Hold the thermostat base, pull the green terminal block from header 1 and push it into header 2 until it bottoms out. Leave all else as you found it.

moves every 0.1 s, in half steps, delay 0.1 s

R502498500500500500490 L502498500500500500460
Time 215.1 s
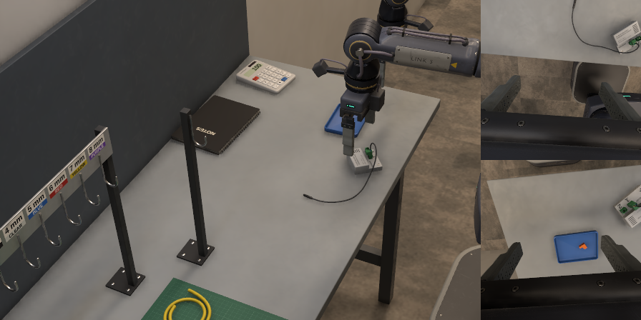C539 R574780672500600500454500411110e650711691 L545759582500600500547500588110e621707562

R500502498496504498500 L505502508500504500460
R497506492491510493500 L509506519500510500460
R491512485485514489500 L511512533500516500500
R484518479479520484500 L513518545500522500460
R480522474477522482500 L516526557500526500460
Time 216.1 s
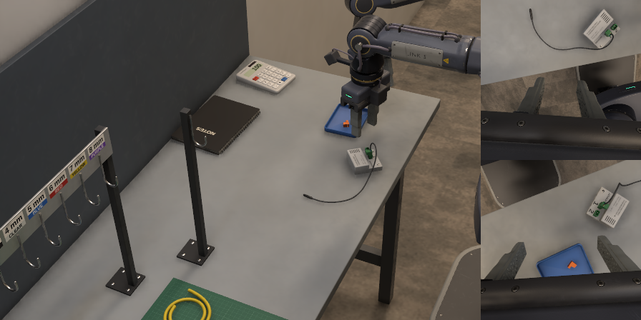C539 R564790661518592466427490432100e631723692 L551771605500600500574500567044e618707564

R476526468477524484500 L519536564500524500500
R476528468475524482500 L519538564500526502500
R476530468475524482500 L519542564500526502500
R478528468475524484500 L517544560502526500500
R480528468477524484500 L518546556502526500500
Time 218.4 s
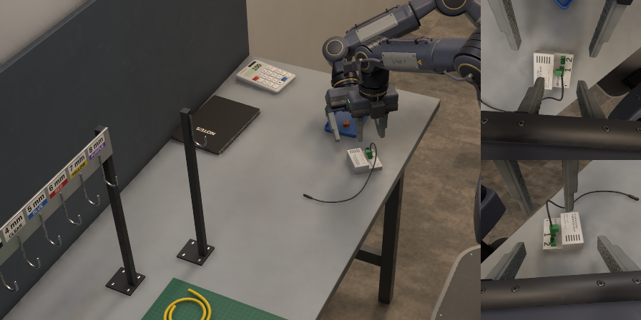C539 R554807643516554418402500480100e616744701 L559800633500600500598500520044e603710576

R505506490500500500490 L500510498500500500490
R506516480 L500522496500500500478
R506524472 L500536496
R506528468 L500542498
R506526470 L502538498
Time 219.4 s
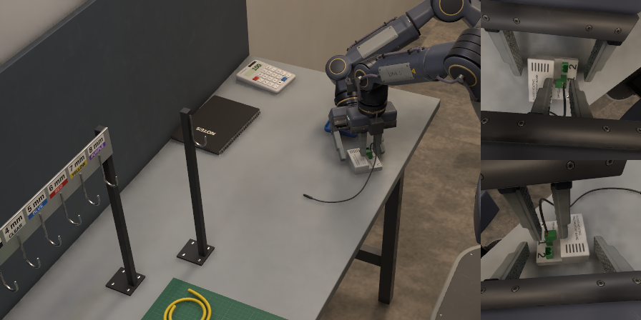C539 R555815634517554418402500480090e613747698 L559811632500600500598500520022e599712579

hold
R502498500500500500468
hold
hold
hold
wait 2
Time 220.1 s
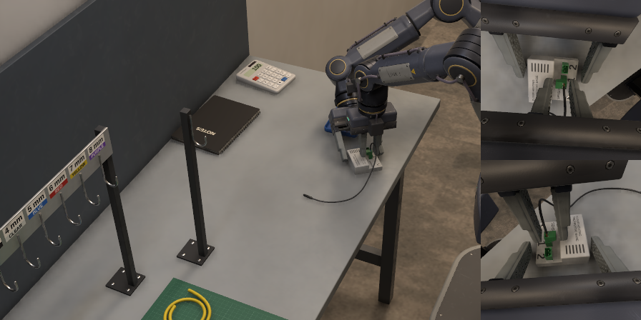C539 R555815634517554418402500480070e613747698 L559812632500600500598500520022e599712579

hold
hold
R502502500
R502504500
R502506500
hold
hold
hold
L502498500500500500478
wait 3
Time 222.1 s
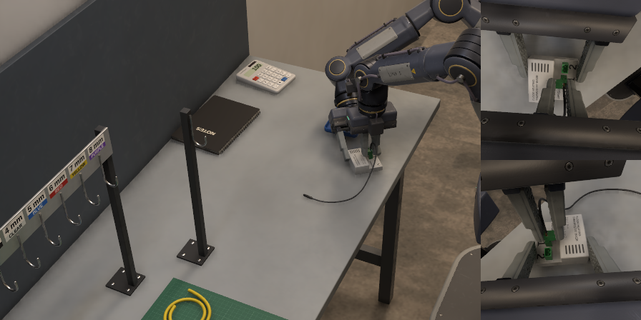C539 R555815633517553417402501480069e613747698 L559811632500600500598500520014e599712579

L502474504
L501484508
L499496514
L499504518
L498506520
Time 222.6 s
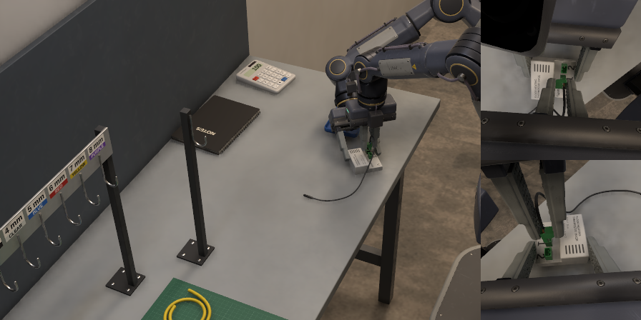C539 R555815634517554418402500480069e613747698 L559807635500600500598500520015e599711579

L499506516
L499504510
hold
hold
hold
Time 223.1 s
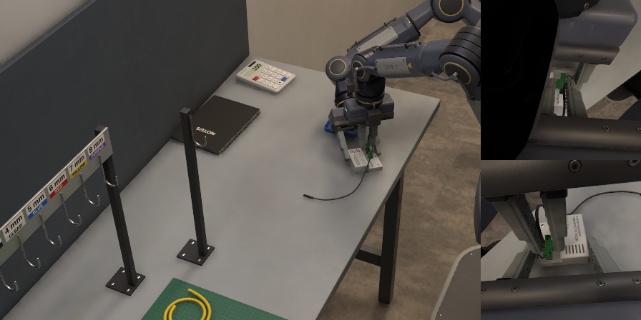C539 R555815634517554418402500480069e613747698 L558809638500600500598500520014e597712581

L502502498
L502504498
L502504500
L502506500
L502510500
L502514500
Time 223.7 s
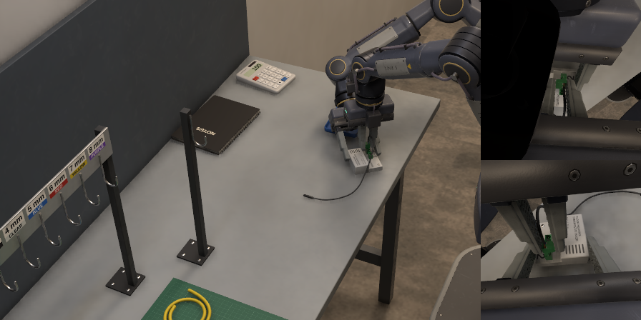C539 R555815634517554418402500480069e613747698 L558810637500600500598500520014e597712582

L502518500
L502522500
L502522500
L502522500
hold
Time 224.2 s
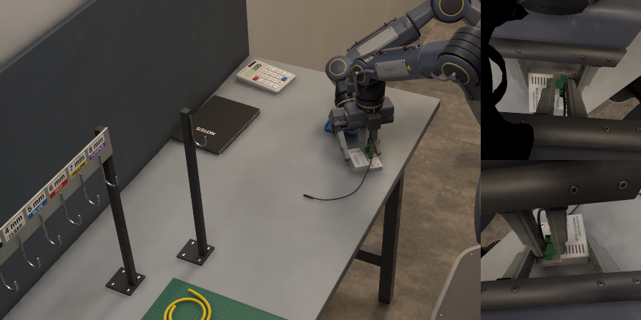C539 R555815634517554418402500480069e613747698 L558812637500600500598500520014e596713582

hold
L502510500
L502504500
L502500500
L502498500
L502496500
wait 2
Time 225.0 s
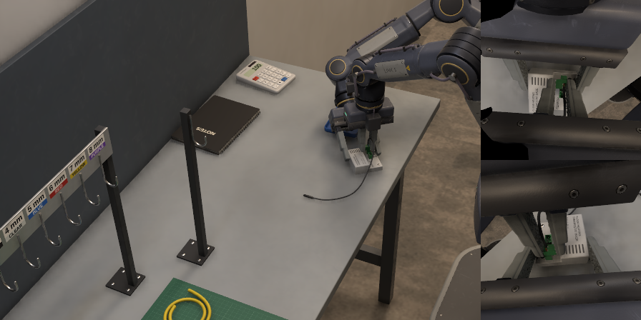C539 R555815634517554418402500480069e613747698 L558812637500600500598500520014e596713582

R502504500 L502498500
R502502500502500502517 L502498500500500500510
R502500500 L502498500500500500506
hold
L502500500
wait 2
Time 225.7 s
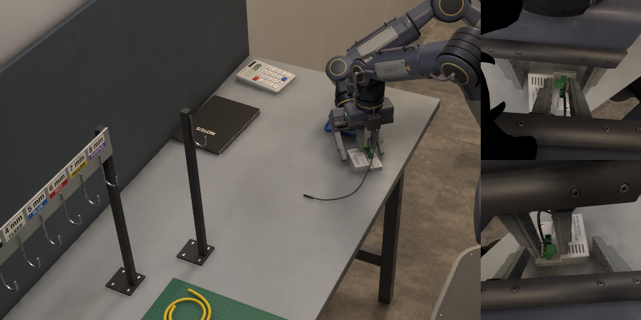C539 R555815634516555418402500480086e613747698 L558812637500600500598500520020e596713582

R502498502500500500510 L502496500500500500510
R501490512 L502484500
R498478524 L502466500
R493460542 L502442500
R490444555 L502422500
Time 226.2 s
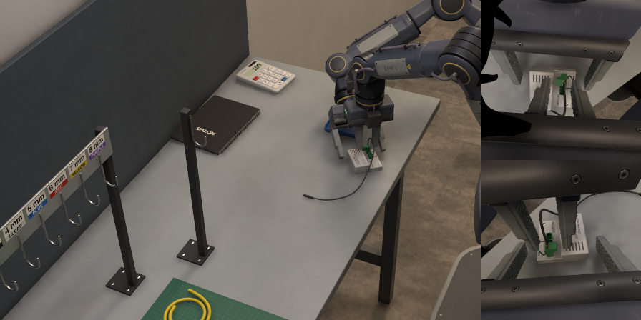C539 R555812637516555418402500480096e615745700 L558807637500600500598500520030e599711580

R489436559 L502412500
R491434558 L502410500
R492444546 L502426500
R495458534 L502448500
R499478516 L502474500
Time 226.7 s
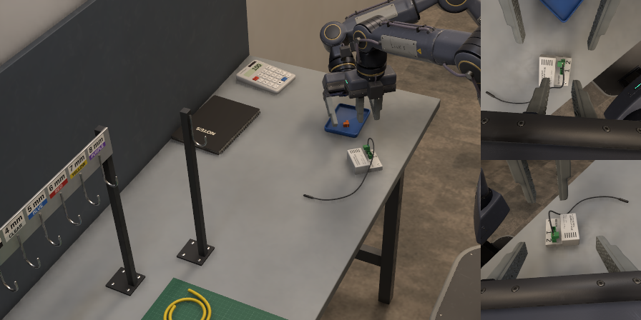C539 R552798650516555418402500481096e618743703 L558787637500600500598500520030e604709577

hold
hold
hold
hold
hold
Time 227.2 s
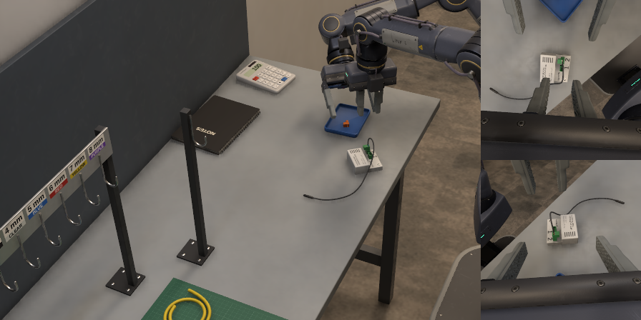C539 R552796652516555418402500480096e618743703 L558784637500600500598500520030e605709576

R502500498
L502500500
hold
hold
hold
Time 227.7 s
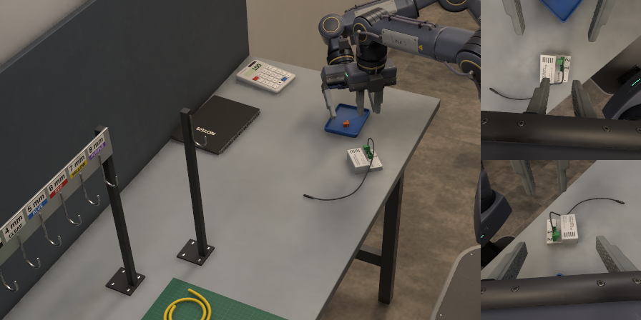C539 R552796652516555418402500480096e618743703 L558784638500600500598500520030e604709577

done
